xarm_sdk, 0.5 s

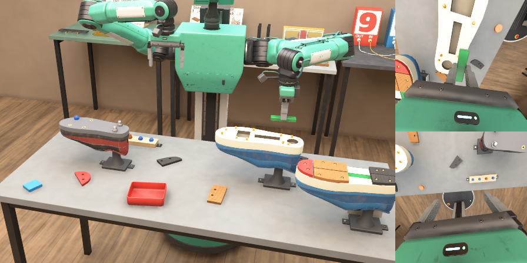R 483 -134 394, 0 0 -100, 0 -100 0, 110. L 617 323 271, -1 1 -100, -100 3 1, 21. Base. Camera 2044 176 907, -89 -10 -45, -13 99 2
right.set_servo_cartesian([482.7, -134.2, 394.0, 179.9, 0.1, 0.0])
right.set_gripper_position(850)
left.set_servo_cartesian([617.2, 322.6, 271.1, 179.6, 0.5, -91.7])
left.set_gripper_position(163)
base.move(0.0, 0.0, 0.0)

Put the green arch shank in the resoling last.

right.set_servo_cartesian([482.5, -134.7, 394.0, 180.0, 0.1, 0.0])
left.set_servo_cartesian([647.3, 271.1, 237.2, 179.6, 0.5, -95.7])
left.set_gripper_position(133)
